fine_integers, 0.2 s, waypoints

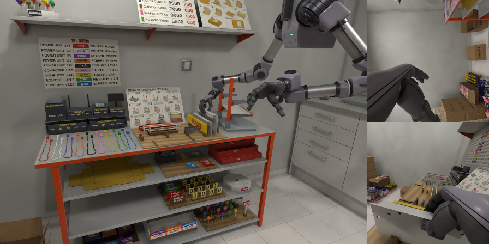R 473 -329 136, -8 49 -87, 90 41 15, 14, tips 14 32 123, 22 60 125, 5 61 125, -12 41 57, -27 38 53. L 235 436 354, 5 86 -51, -98 -6 -21, 96, tips 15 12 123, 26 -105 124, 5 -106 125, -16 -106 122, -40 -102 103. Base. Camera 417 1300 555, 13 -95 -29, -99 -14 2
47312,-32875,13638,-14388,-23459,-5554,1357,1411,3182,12332,2162,6020,12515,500,6059,12484,-1158,4113,5749,-2732,3829,5282,23471,43575,35389,-16940,14052,7348,9600,1505,1199,12309,2592,-10544,12443,500,-10621,12530,-1612,-10633,12168,-3973,-10203,10318,0,0,0

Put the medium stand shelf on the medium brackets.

47475,-32992,15939,-14384,-23465,-5585,0,2062,7297,10050,1963,3722,11493,500,3972,11319,-1156,4201,5574,-2729,3917,5103,23502,43548,35389,-16941,14045,7337,9600,1503,1196,12309,2592,-10541,12444,500,-10617,12530,-1612,-10633,12168,-3972,-10202,10319,8,11,1
